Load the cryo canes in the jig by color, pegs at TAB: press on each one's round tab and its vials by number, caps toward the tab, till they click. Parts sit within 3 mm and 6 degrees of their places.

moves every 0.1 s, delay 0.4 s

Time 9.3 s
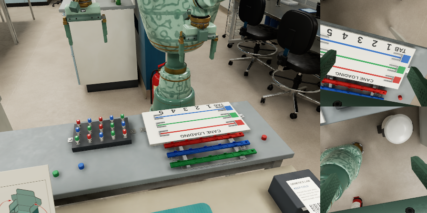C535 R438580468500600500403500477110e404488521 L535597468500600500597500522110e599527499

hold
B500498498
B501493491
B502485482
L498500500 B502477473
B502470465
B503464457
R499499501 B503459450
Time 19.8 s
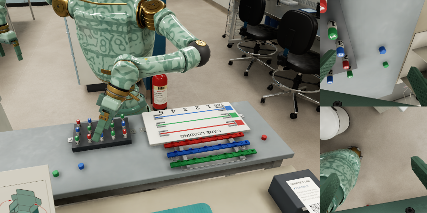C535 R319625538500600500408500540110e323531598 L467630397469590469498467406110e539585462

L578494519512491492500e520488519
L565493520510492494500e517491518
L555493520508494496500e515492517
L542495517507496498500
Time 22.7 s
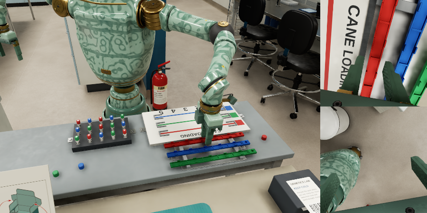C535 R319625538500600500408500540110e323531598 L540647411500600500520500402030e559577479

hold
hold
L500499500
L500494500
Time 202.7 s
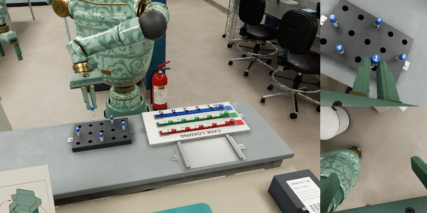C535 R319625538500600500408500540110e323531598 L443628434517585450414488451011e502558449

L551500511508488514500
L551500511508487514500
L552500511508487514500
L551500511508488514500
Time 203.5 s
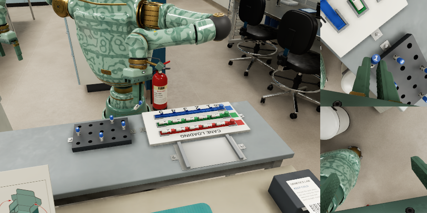C535 R319625538500600500408500540110e323531598 L486628442492596472445473421011e559570479

L550501511508487513500e512519558
L551503511508488514500e507517555
L552505512508488514500e502514547
L551508512508488514500e499511537
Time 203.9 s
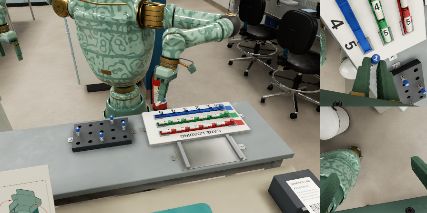C535 R319625538500600500408500540110e323531598 L507628447476595481466473410011e572577508

L550512512508488513500e498508531
L550515512508488513500e497508521
L549516511508488514500
L543516510507488514500
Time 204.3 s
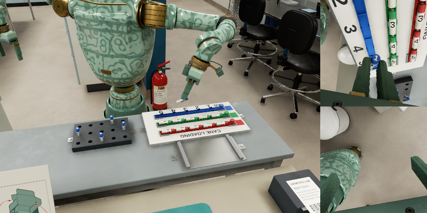C535 R319625538500600500408500540110e323531598 L529630452459590486488479403011e574584528

L536515509507488513500
L524510506506490510500
L513506503505493507500
L505503501
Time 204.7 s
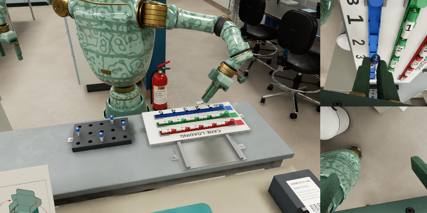C535 R319625538500600500408500540110e323531598 L549636456443581487509490401011e573586535

L501501500501499501500
hold
hold
L500503500
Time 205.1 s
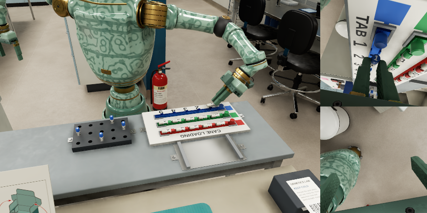C535 R319625538500600500408500540110e323531598 L556640457436575486520499402011e573587534

L501508500
L501509500500500501500
L500506500
L498504500
L497502500
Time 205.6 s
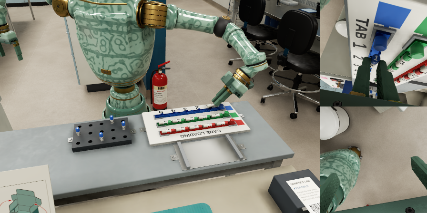C535 R319625538500600500408500540110e323531598 L556641457436575486520499402011e573587534

L497502500e499504501
L499503500e499506499
Le500502498
L501502500500500499512
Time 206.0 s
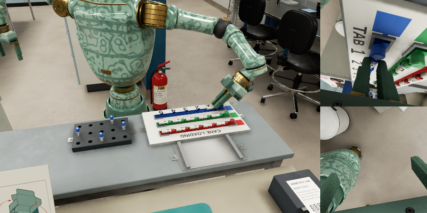C535 R319625538500600500408500540110e323531598 L555644457435575486520499402011e573588534

hold
hold
hold
L500498500
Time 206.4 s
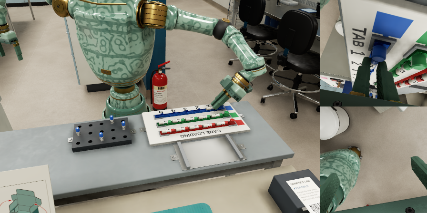C535 R319625538500600500408500540110e323531598 L555644457435575486520499402016e573589534

L500495501
L500491501
L501492501
hold
hold
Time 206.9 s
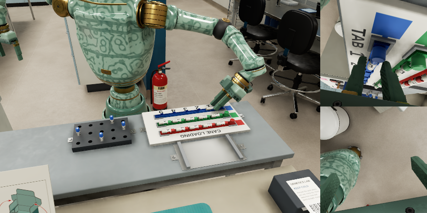C535 R319625538500600500408500540110e323531598 L555644457436575486520499402023e573589534

L500499499500500501477
hold
hold
hold
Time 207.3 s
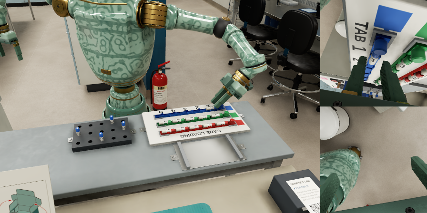C535 R319625538500600500408500540110e323531598 L555642457436575486520499402023e573588534

L500500501
L499503500500500499500
L499507500
L498508500501500499500
L498509501501500499500
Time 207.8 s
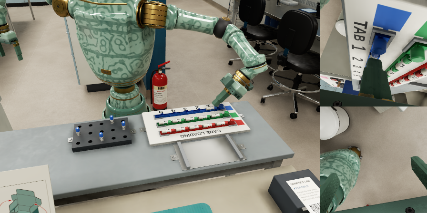C535 R319625538500600500408500540110e323531598 L555642457435575486520499402000e573588534

L498510500
L498511501501500499500
hold
hold
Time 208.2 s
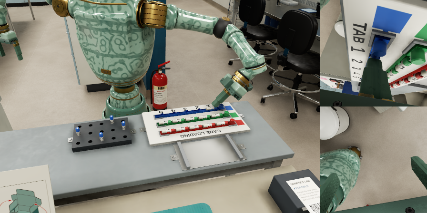C535 R319625538500600500408500540110e323531598 L555643457436575486520499402000e573588534

L499505501501501500500
L501498501501501501500
L501491501e500500501
L499484500500500499500e500498503
L493477499497504495500e501493504
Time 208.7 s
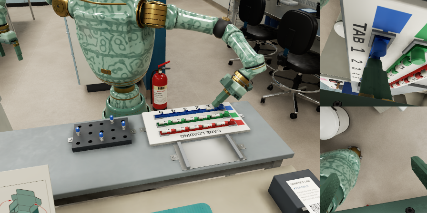C535 R319626538500600500408500540110e323531598 L555643457436576485520498402000e573588534

L486474496495508491524
L474480491494511488500
L463490487493511487500
L455496486492512487500
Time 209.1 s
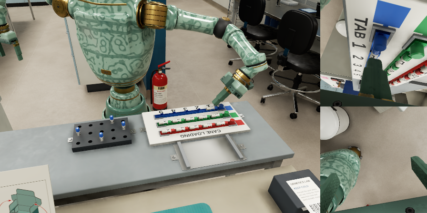C535 R319625538500600500408500540110e323530598 L555638457436576486519498402000e573586535

L451498485492512486500e501499479
L450499484493512487500e501499472
L450499484493511487500
L451499484492511487500
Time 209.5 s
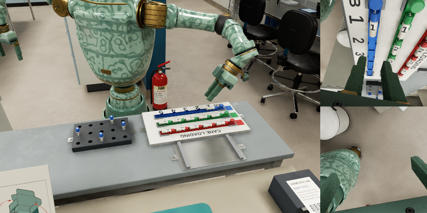C535 R319625538500600500408500540110e323530598 L542632453449585487503487401024e574583532

L450499485492512486500
L450499485492512486500
L449499484492512487500
L450500484493512487500
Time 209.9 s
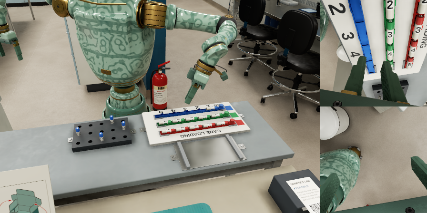C535 R319625538500600500408500540110e323531598 L521631447465592485482478404024e574581517

L451500485493511487500
L450499485492511487500
L449499485492512486500e452480439
L450499485492512486500
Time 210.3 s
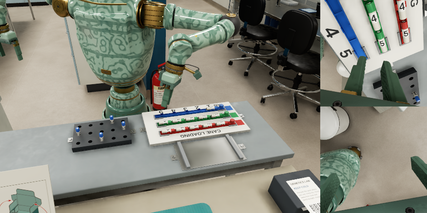C535 R319625538500600500408500540110e323531598 L500631440481596479461473412024e567573492

L450499484492512486500
L450500485492512487500
L450501486492512487500
L449502486493512486500
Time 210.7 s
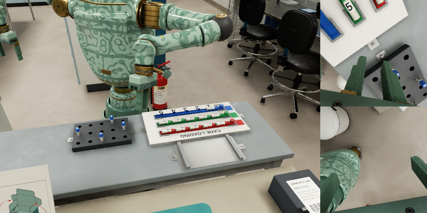C535 R319625538500600500408500540110e324531598 L479631434496596471441474423024e547565466

L450504485493512486500
L450504485492512486500
L452505486492512487500
L457504488492512487500
